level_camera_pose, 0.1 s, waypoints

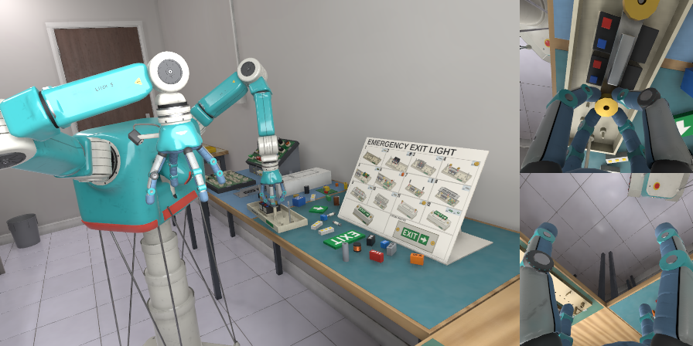R -159 175 635, 1 100 1, 83 -1 56, 126, tips 0 -73 123, 72 0 123, 0 72 123, -72 0 123. L 5 425 1223, 0 100 1, 12 -1 99, 22, tips 0 18 123, 17 0 124, 0 -18 123, -18 0 124. Base. Camera 486, -3 25 97, 99 11 0
R460544409501600501583499556126t500500500i500500500m500500500r500500500 L501606556500600501512499599022t500500500i500500500m500500500r500500500 B500500500

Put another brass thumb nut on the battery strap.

L501606556499600502513498599027t500502499i503500499m500497499r498500499
